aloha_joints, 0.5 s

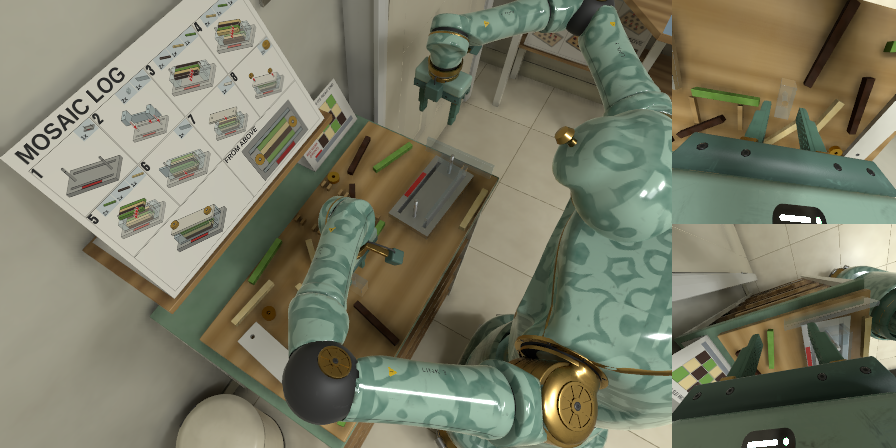R joints 118 55 -96 107 -119 114 -70, 505 -271 142, 0 -1 -100, -100 9 0, 64. L joints 135 33 -124 114 131 -78 88, 476 149 100, 0 -1 -100, 5 100 -1, 36. Torso joints 208. Base. Camera 248 451 972, 32 -38 -87, -84 -54 -7
[2.363, 0.579, -2.157, 1.981, 2.292, -1.364, 1.538, 0.33, 2.060, 0.955, -1.667, 1.875, -2.076, 1.997, -1.226, 0.58, 0.208, 0.000, 0.000, 0.000]

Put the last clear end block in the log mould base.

[2.304, 0.564, -2.176, 1.977, 2.216, -1.323, 1.550, 0.33, 2.060, 0.955, -1.667, 1.876, -2.076, 1.998, -1.225, 0.58, 0.208, 0.000, 0.000, 0.000]
